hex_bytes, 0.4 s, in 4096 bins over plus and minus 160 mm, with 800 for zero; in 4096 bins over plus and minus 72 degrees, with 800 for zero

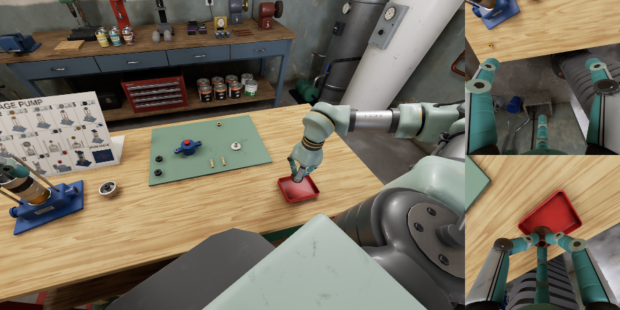R 234 544 398, 0 100 0, 58 0 -81, 13, tips 0 -15 146, 13 6 146, -12 6 146. L -413 245 138, 0 100 0, 82 0 57, 142, tips 0 82 147, 71 -41 147, -71 -41 147. Base. Head -35 48. Camera 640, 0 74 67, 100 0 0

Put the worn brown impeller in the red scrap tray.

8148128AB7FF7FD815FFF8008008008008008008008008008057FE802800800800000800800800800800800800800800800800800800800
